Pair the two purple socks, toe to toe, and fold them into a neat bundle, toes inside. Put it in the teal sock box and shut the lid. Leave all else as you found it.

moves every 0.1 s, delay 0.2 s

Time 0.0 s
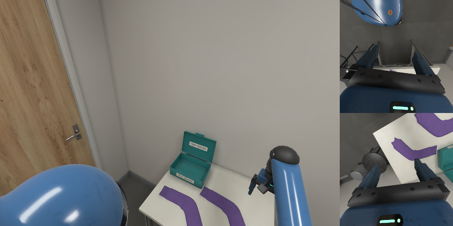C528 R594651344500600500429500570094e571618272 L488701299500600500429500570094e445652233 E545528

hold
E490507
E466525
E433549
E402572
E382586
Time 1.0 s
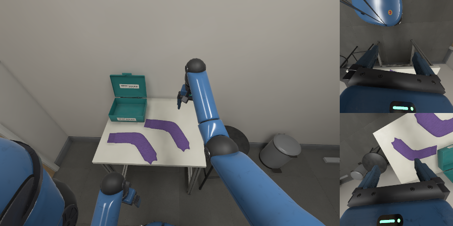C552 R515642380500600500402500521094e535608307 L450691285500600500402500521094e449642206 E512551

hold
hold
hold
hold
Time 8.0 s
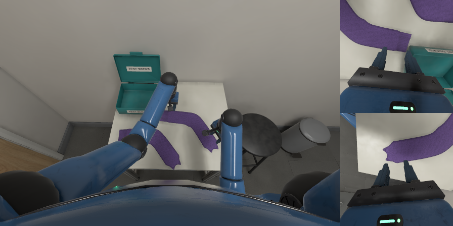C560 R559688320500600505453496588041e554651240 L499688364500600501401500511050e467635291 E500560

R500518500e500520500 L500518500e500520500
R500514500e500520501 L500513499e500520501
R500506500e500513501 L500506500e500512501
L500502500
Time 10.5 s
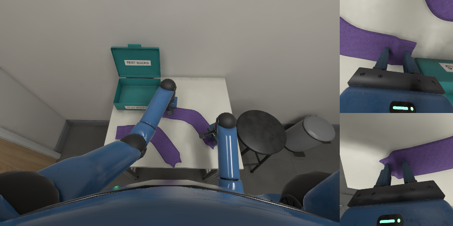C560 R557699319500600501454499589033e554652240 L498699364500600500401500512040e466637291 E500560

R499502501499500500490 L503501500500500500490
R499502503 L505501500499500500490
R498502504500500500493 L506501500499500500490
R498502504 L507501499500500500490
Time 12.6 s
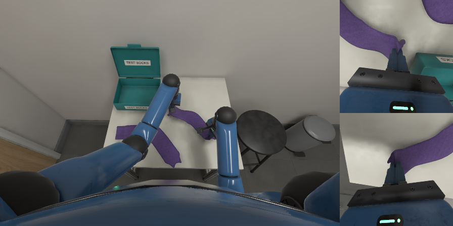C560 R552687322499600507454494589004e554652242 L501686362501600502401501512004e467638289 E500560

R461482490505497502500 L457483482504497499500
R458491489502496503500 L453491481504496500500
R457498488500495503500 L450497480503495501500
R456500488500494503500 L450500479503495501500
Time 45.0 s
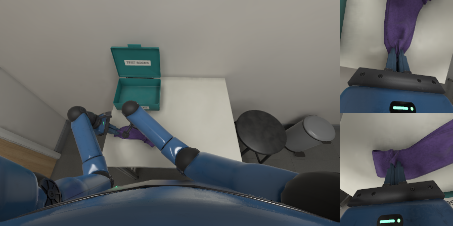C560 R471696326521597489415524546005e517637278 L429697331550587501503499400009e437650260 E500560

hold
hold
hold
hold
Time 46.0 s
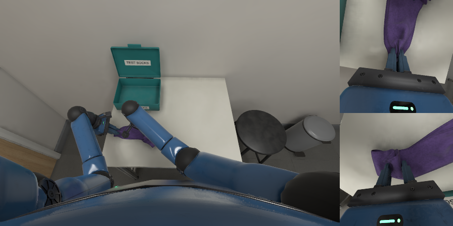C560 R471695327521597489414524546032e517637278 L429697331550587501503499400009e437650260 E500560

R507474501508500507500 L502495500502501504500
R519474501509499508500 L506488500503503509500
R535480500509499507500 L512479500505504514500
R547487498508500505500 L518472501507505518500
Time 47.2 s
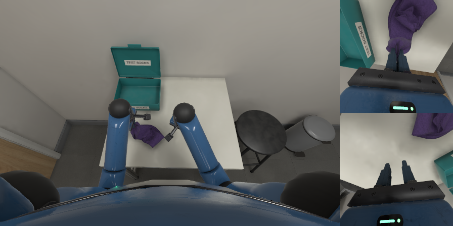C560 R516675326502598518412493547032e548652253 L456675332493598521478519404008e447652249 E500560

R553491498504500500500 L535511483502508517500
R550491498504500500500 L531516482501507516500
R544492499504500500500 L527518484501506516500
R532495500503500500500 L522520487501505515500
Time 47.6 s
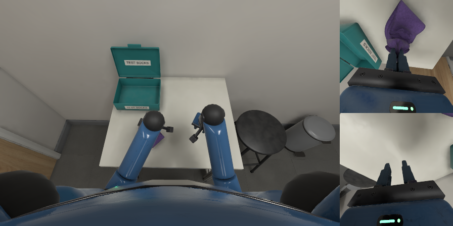C560 R539671325500597523412489546032e554652244 L471677326470591528463516409008e448652247 E500560

R518498500 L518522491500503514500
R508499500501500500500 L514521493500502513500
R503499500 L511519494500502511500
L508514495500501508500
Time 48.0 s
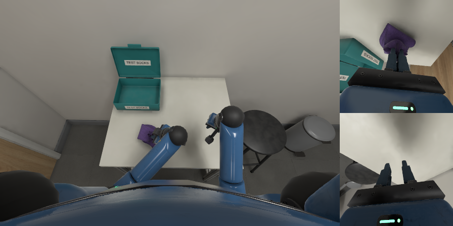C560 R551669325499596527412487545032e554652240 L481687321451581531455507411008e450652248 E500560

L505508496500501505500
L502504498500500502538
L501501500500500500500
hold
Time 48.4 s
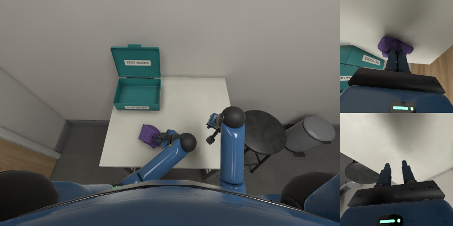C560 R551669325499596527412486545032e554652239 L484692318443575533453502412008e454652250 E500560

L500499500
L502497499500500497500
L505493497501500494500
L508489495500502490500
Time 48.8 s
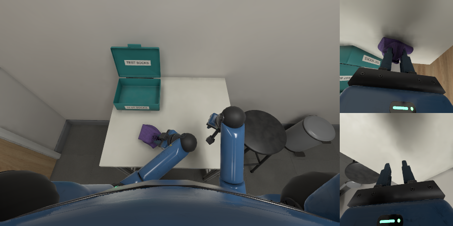C560 R551669325499596527412487545032e554652239 L484692318443575533453503412032e454652250 E500560

L511485494499506487500
L510484496497511488500
L506487498494518493500
L502491501492524498505
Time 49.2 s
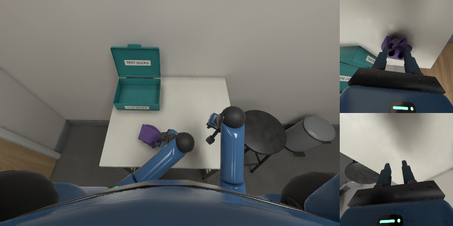C560 R551669325499596527412486545032e554652239 L488686316458584535448510415046e451652248 E500560

L499495503491528501500
L498496503491529502500
L498496503491529503500
L498495502491530503506
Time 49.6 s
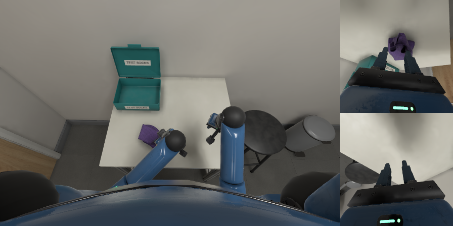C560 R551669325499596527412486545032e554652239 L489683317475589537420502439051e447652245 E500560

L498495502491530503500
L497496502491529503500
L497496502491529503500
L497495502491530503507
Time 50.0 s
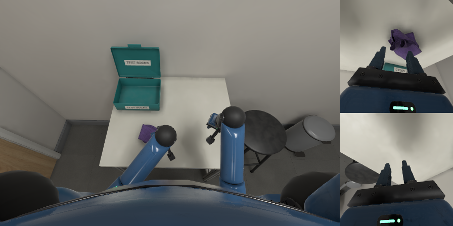C560 R551669325499596527412486545032e554652239 L488681318487593533402493481057e445652243 E500560

L497495502491530503500
L497496501492527503500
L497496501493523502500
L498497500495516502500
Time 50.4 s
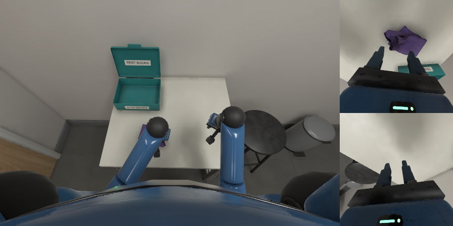C560 R551669325499596527412486545032e554652239 L486679319496597524404489527064e446652244 E500560

L499499500498508501500
hold
L500500500
hold
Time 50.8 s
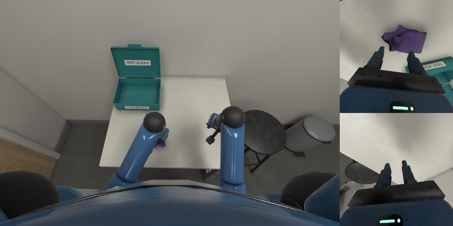C560 R551669325499596527412487545032e554652239 L486678319498598519412490546064e447652246 E500560

hold
L501502500499500500500
L502506500498500501514
L503511500496500501500
L504515499495500502517
L503521499494500503500
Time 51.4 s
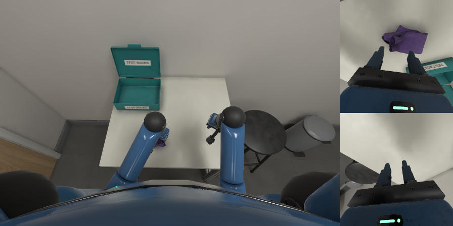C560 R551669325499596527412487545032e554652239 L486679319497598517412490546064e448652247 E500560

L503525499494500503500
L501526500495500502500
L500524500496500502500
L500519500
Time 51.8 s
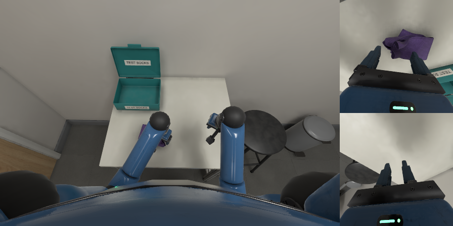C560 R551669325499596527412487545032e554652239 L488688319494599509412490547081e449652249 E500560

L500514499499500501500
L500508499
L500504500
hold
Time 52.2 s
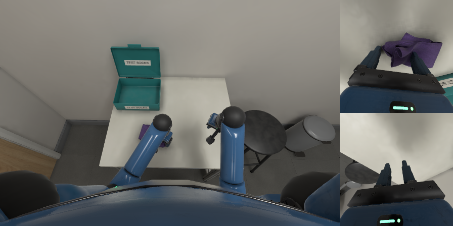C560 R551669325499596527412487545032e554652239 L488697319491600505412490547081e450652250 E500560

hold
hold
L500502499499500499491
hold
hold
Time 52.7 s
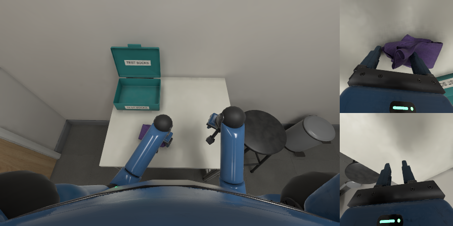C560 R551669325499596527412486545032e554652240 L488698319490599505412489547081e450652250 E500560

hold
L500503500500500499485
L499503500
L498503500499500498483
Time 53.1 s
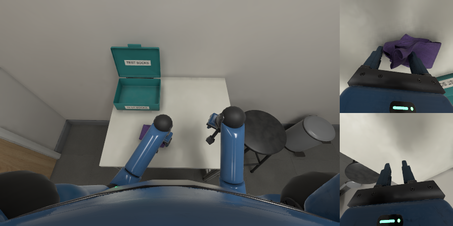C560 R551669325499596527412486545032e554652240 L487698319490599505412489547066e450652250 E500560

L496503501
L495504502499500499490
L494504503499500499490
L494504502499500499490
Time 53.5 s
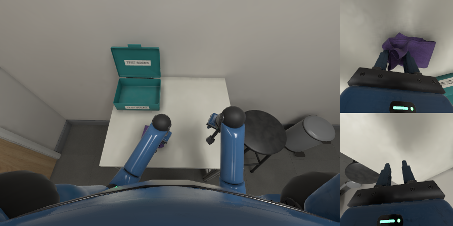C560 R551669325499596527412486545032e554652240 L486697320491599506412489547036e450652250 E500560

L493505503499500499490
L493505503499500500490
L492505503499500500490
L492506503499500500492
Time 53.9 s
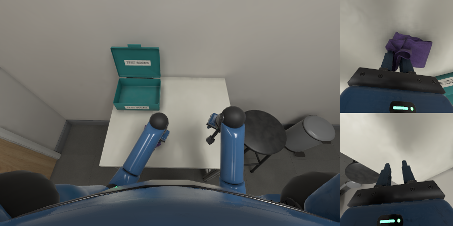C560 R551669325499596528412486545032e554652240 L484697322491599505412490547017e449652250 E500560

L493506502499500500493
L493504502499500500494
L493500502499500499495
L493492503500500499495
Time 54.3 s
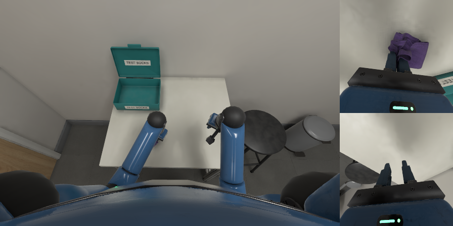C560 R551669325499596528412486545032e554652240 L481697323491599505412490547009e449652251 E500560

L491482504501500499495
L490473505503501498500
L488468506505501496500
L485465507507500494500
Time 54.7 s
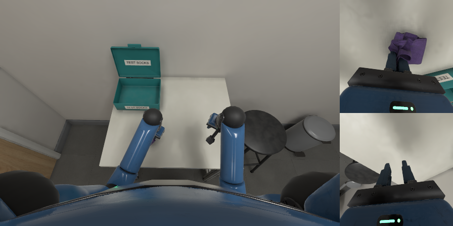C560 R551669325499596527412487545032e554652239 L478691324493600506412491547009e449652250 E500560

L482464510508498492500
L478465513509495492500
L474468516510492494500
L472472518509488496500
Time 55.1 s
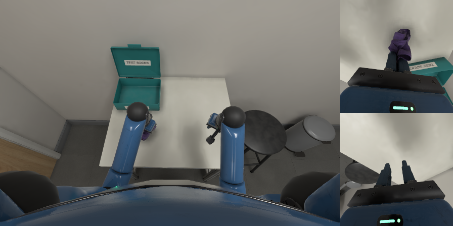C560 R551669325499596527412486545032e554652240 L471676328503598517411495545009e448652249 E500560

L470473520509485497500
L468474521509484497500
L468474521508483497500
L470476519507484498500
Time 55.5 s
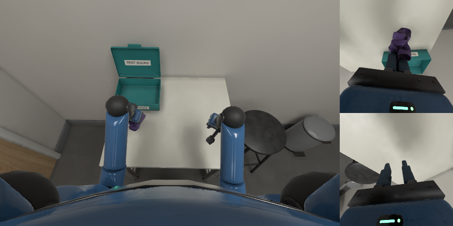C560 R551669325499596527412486545032e554652239 L458663336505595532404496526009e447652251 E500560

L474479516507486498500
L482485511505490499500
L492493505
hold
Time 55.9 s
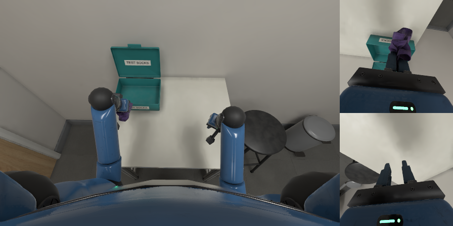C560 R551669325499596527412487545032e554652239 L446654344501591542400499505009e446651257 E500560

hold
hold
hold
hold
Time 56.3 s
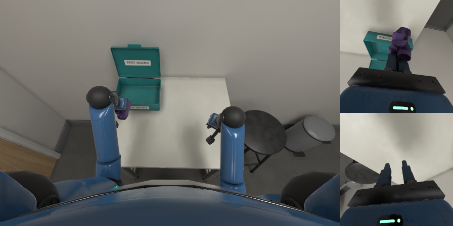C560 R551669325499596527412486545032e554652239 L445653344500590543400498503009e446651258 E500560

L500500499
hold
hold
hold
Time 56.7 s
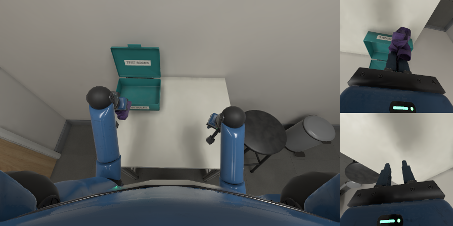C560 R551669325499596527412487545032e554652239 L445653344500590543400498503009e446651258 E500560

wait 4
L497499507
L494498516499499500500
L489497528498499500500
L485495539497500501500
L483494545496500502500
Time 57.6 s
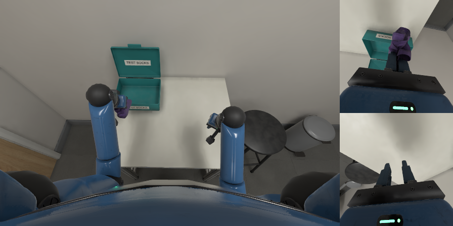C560 R551669325499596527412486545032e554652240 L444652348500591542400498502009e446651262 E500560

L482494547495499502500
L485497545494499501500
L489500542491500500500
L494505538487500499500
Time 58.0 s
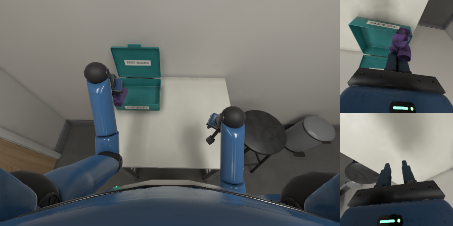C560 R551669325499596527412487545032e554652239 L437650366498593536400497503009e443644282 E500560

L499509534485500499500
L501514530485500499500
L502518526486499499500
L502526517489499499500
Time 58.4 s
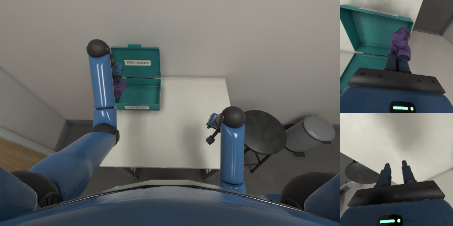C560 R551669325499596527412487545032e554652239 L434653384499598518400498503009e441631302 E500560

L503534509494500499500
L508537503497500500500
L513536500
L519532498
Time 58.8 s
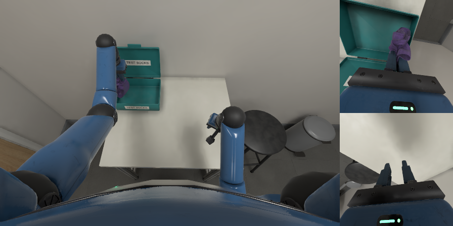C560 R551669325499596527412487545032e554652239 L434664392500600501400500503009e440620313 E500560

L523528498501500502500
L524525499500500504500
L524522499500500505500
L523520499501500506500
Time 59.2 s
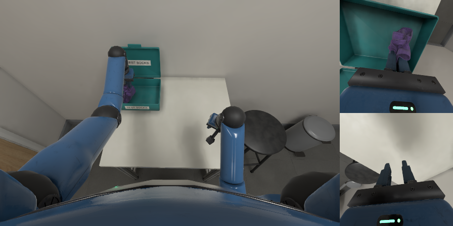C560 R551669325499596527412487545032e554652239 L442678392499600500400499504009e445622312 E500560

L521520499501499506500
L518519499500499504500
L516518499500500502500
L513517499
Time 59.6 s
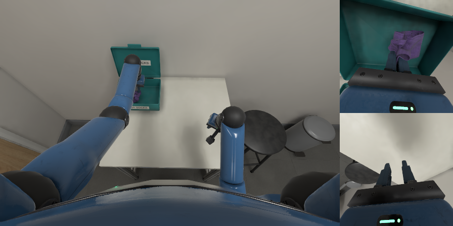C560 R551669325499596527412487545032e554652239 L452688391490599500401490503009e451621312 E500560

L510515500
L507509500
L504505500500500500510
L502504499500500500504
